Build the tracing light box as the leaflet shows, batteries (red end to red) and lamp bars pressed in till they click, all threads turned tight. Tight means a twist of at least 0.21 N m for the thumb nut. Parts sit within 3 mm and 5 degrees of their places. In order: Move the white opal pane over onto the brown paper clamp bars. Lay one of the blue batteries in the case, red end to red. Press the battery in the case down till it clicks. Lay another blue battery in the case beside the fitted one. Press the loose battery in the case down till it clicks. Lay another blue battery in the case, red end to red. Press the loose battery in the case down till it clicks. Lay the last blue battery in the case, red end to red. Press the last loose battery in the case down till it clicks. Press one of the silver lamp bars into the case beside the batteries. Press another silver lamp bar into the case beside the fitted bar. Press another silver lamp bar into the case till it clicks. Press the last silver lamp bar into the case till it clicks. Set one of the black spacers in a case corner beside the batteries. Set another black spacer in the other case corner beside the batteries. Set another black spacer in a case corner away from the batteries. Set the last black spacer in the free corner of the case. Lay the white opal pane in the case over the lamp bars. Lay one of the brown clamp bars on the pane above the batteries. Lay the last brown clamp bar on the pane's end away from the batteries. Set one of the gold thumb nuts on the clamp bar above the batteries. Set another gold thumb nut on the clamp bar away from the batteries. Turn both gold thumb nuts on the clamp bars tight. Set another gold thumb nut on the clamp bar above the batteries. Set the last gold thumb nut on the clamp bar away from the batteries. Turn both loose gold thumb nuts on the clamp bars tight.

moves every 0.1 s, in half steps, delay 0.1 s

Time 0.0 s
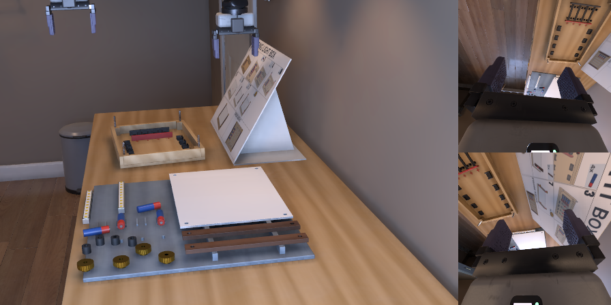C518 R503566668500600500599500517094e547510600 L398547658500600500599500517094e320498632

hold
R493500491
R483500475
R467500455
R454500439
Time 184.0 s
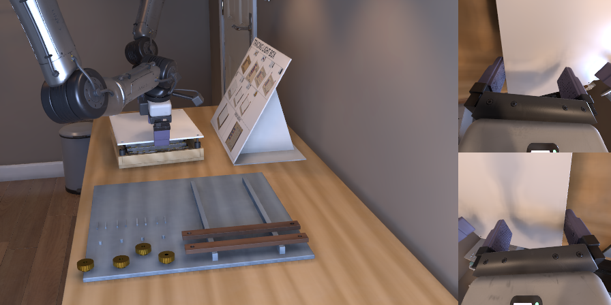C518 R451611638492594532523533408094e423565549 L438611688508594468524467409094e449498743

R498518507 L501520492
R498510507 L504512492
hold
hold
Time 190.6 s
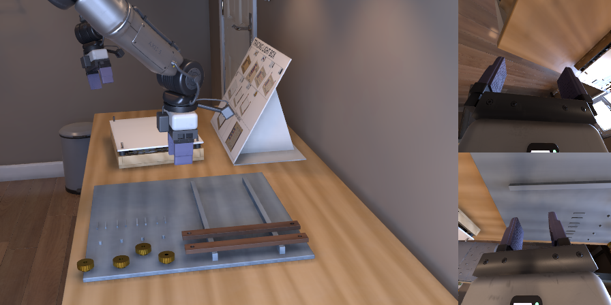C518 R473604561495600507528508404047e433501516 L392603757520594472555466424094e380489811

R535500390495508497500
R537500389495508497496
R535500390496506498500
R537500389495506497497
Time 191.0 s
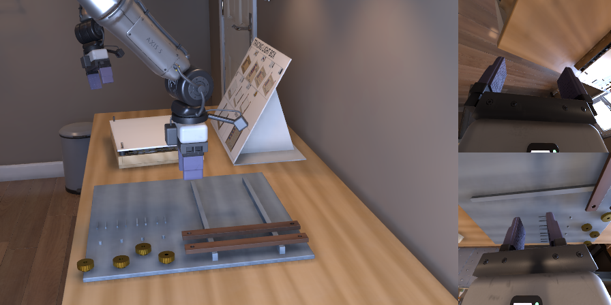C518 R480604540497600504523505403040e433496515 L392603757520594472555466424094e380489811

R536504392495508497500
R534510398495508497500
R524524427
R512534457497502500500
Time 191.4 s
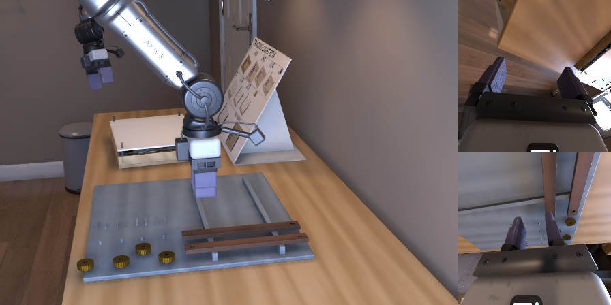C518 R488606515500600501517501401037e434500516 L392603757520594472555466424094e380489811

R505526483
R502510496
hold
hold
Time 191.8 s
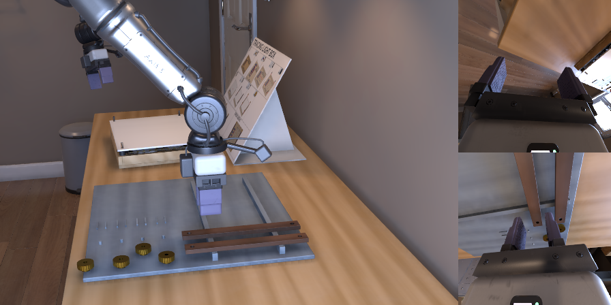C518 R489610511500600500517500401037e434503517 L392603757520594472555466424094e380489811

hold
hold
hold
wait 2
R500500497
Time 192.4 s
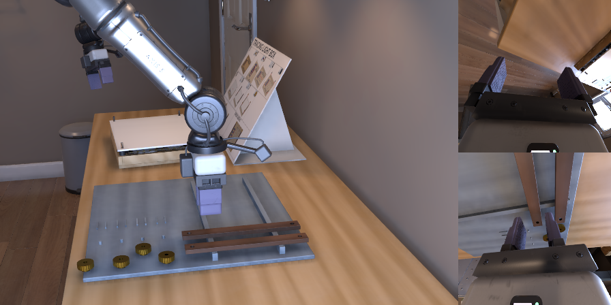C518 R489610511500600500517500401037e434503517 L392603757520594472555466424094e380489811

hold
hold
hold
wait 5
R515508503
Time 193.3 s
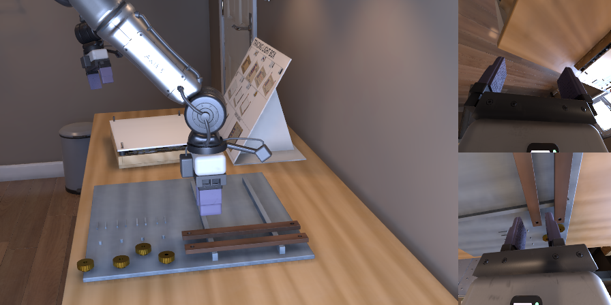C518 R489610511500600500517500401037e434503517 L392603757520594472555466424094e380489811

R533514507
R550520511
R557524511499502498500
R553534509
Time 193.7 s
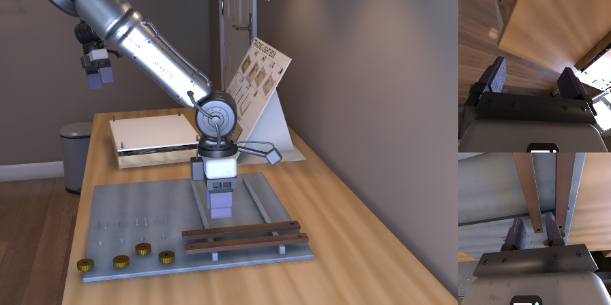C518 R496613512500600500516500401037e439512522 L392603757520594472555466424094e380489811

R539540507
R519540505e528538532
R506534501
R502520499
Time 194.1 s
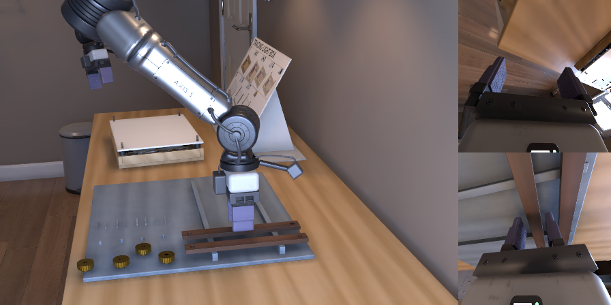C518 R503621514500600500516500401037e445521529 L392603757520594472555466424094e380489811

hold
hold
R499500498500500500463
hold
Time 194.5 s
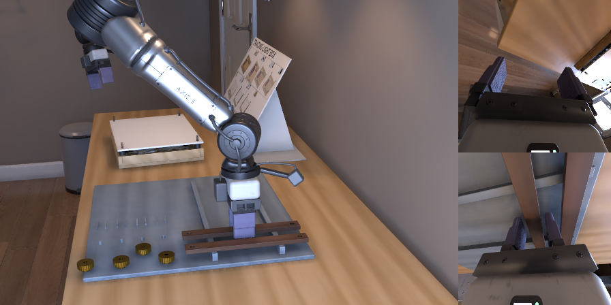C518 R503623513500600500516500401037e445522530 L392603757520594472555466424094e380489811

hold
hold
hold
hold
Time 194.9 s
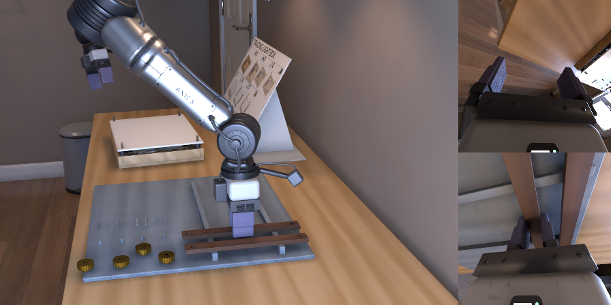C518 R503623514500600500516500401023e445522530 L392603757520594472555466424094e380489811

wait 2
R500476500
R500450500
R498418501
R494404512
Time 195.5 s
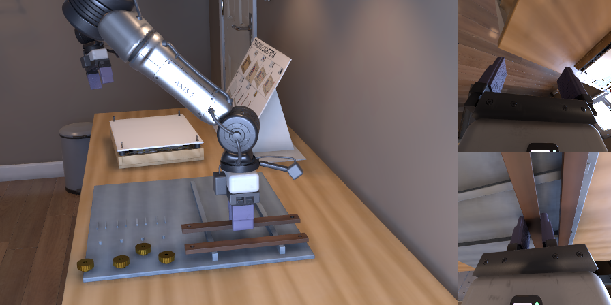C518 R503616514500600499516499401023e442514524 L392603757520594472555466424094e380489811

R478422543
R462454577
R450484601503498500500
R448496605
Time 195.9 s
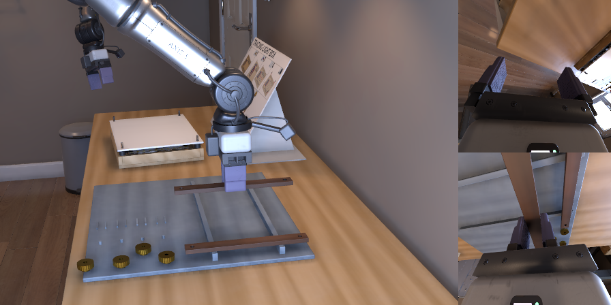C518 R498602525500600499516499401023e437500517 L392603757520594472555466424094e380489811

R448500605
R448500605500498500500
R448500605
R447500604501498502500
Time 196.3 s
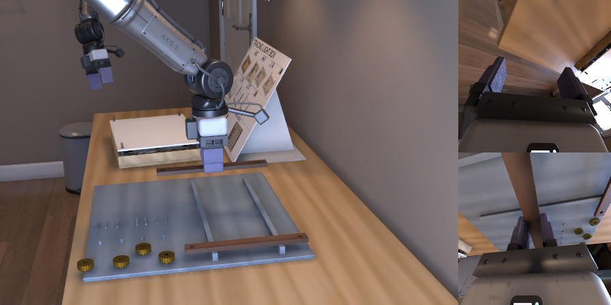C518 R487602547501600499517499402023e435500517 L392603757520594472555466424094e380489811

R447500604501498502500
R447500604
R448500605500498500500
R448498605e506546521
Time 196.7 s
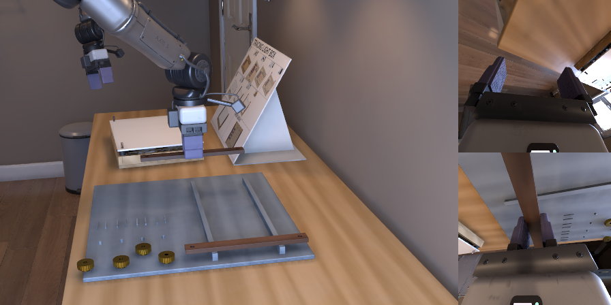C518 R476601569500600499518499402023e434508519 L392603757520594472555466424094e380489811

R448500605e506554526
R450498604501498502500
R447500604501498502500
R449500602500498500500
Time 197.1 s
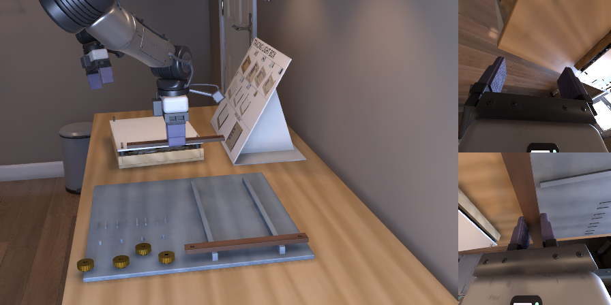C518 R466601588500600500519500402023e435517524 L392603757520594472555466424094e380489811

R449500602500498500500
R447498604
R447500604500498500500
R449500602
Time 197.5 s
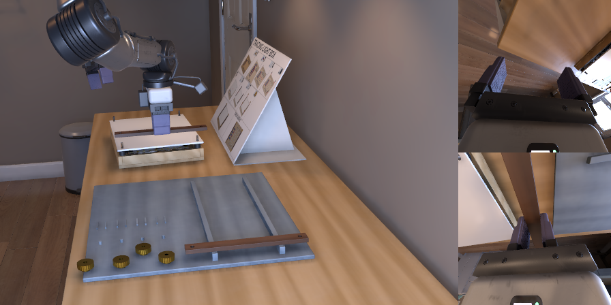C518 R456601610500600499521499402023e434533535 L392603757520594472555466424094e380489811

R449498602
R447498604501498502500e495570586
R447500604e494564592
R450500604500498500500e488560597
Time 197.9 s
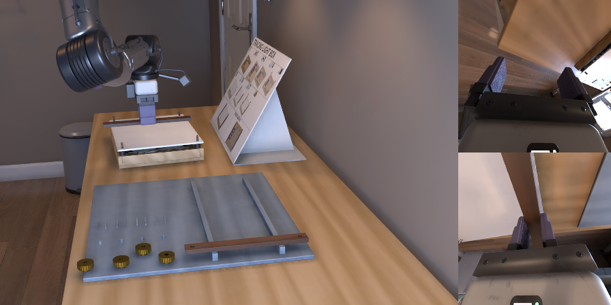C518 R445601632500600500522500402023e432549552 L392603757520594472555466424094e380489811

R449498602500498500500e482552599
R447498604e480546603
R449498602502498499500e480540603
R450500601e479532602
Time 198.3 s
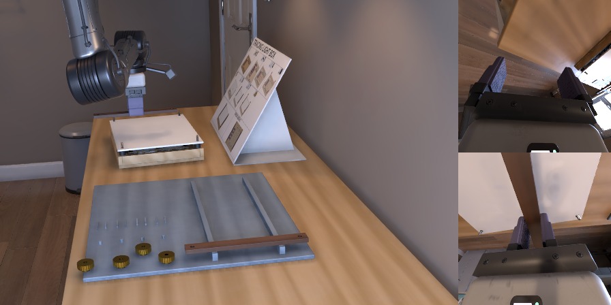C518 R434601654500600500523500403023e429561573 L392603757520594472555466424094e380489811

R455500587500498500500
R465498569
R482498538
R494500512
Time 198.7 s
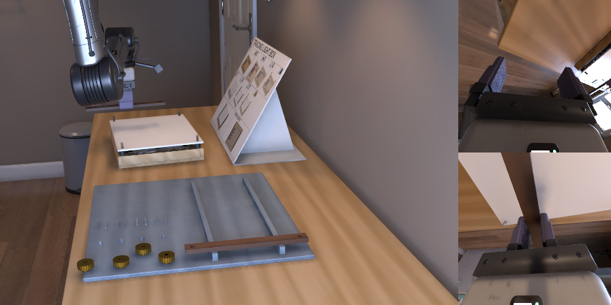C518 R424600674500600500524500403023e425566594 L392603757520594472555466424094e380489811

hold
hold
hold
hold
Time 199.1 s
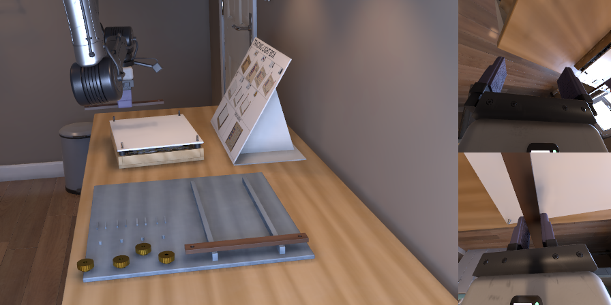C518 R424600675500600500524500403023e424566594 L392603757520594472555466424094e380489811

hold
R509506518
R520514538
R532522559
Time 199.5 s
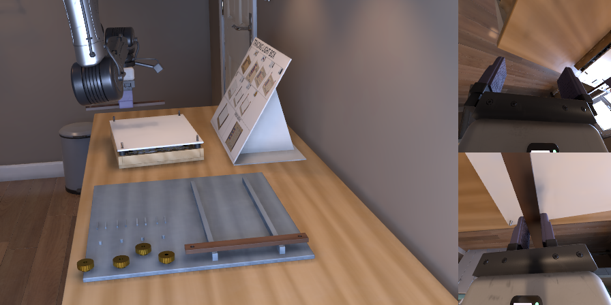C518 R425601677500600500524500403023e425567595 L392603757520594472555466424094e380489811

R538526570
R539528574
R538528570e524492565
R526528548
